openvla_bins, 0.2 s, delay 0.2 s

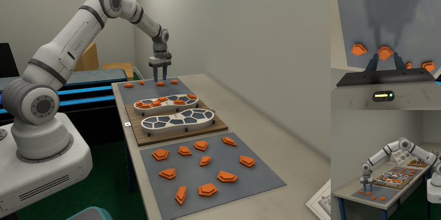R -28 -171 1160, -1 87 49, -83 27 -50, 44. Base. Camera 456, 2 -87 -50

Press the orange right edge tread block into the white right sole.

128 130 129 128 128 128 103 128 128 128
